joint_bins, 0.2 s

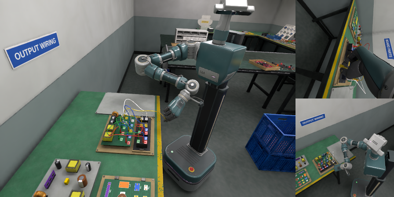R joints 78 19 -105 129 23 -105 63, 422 13 864, 33 -49 -81, 83 56 0, 0, tips 15 35 124, 16 55 125, 6 44 65, -10 42 57, -22 41 52. Torso joints 653. Base. Camera 942 457 1425, -55 -64 -54, -78 62 5

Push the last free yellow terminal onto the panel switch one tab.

140 155 130 132 121 168 106 0 128 128 128 128 128 128 128 128 127 128 128 128 128 128 128 128 128 128 128
